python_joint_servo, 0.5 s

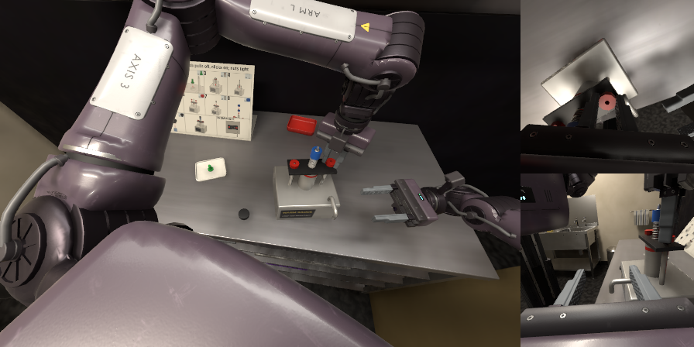R joints 84 44 -114 79 -10 88 -128, 448 -84 182, -57 82 -4, 82 57 0, 64. L joints 121 16 -113 91 -75 29 159, 500 49 216, 0 0 -100, -8 -100 0, 23. Torso joints 764. Base. Camera 120 38 605, 50 32 -81, 53 -85 0
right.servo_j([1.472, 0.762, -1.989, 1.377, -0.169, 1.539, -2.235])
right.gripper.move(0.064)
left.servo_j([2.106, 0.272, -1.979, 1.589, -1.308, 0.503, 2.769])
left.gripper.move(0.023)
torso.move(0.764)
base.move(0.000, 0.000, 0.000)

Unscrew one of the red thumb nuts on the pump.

right.servo_j([1.474, 0.764, -1.988, 1.379, -0.171, 1.539, -2.234])
left.servo_j([2.146, 0.259, -2.029, 1.600, -1.258, 0.541, 2.541])
left.gripper.move(0.038)
torso.move(0.763)
